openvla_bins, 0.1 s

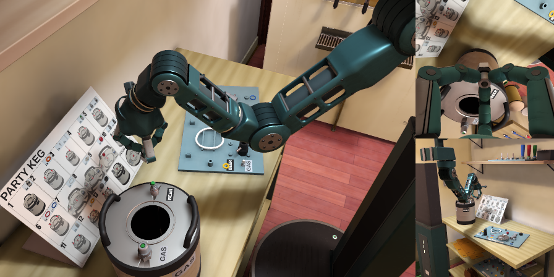R -141 30 823, -1 67 74, 99 12 -10, 13, tips 0 -15 135, 13 7 136, -13 7 136. Base. Camera 1705, 0 -68 -73

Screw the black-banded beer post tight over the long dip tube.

132 135 112 129 121 121 0 128 128 128 128 128 128 128 128 128 128 128 128
